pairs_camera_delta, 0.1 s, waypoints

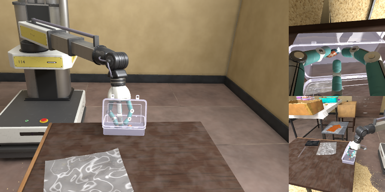R -94 107 982, 5 99 14, 89 2 -45, 23, tips 0 -22 146, 15 10 145, -16 10 146. Camera 529, 5 -91 -41

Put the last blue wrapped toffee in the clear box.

position x=+1 y=-18 z=-4 rotation rx=-9.8 ry=+1.4 rz=-3.7 grip=+1 thumb thumb_x=+0 thumb_y=-1 thumb_z=+0 index index_x=-1 index_y=-1 index_z=+0 middle middle_x=-1 middle_y=+0 middle_z=+0
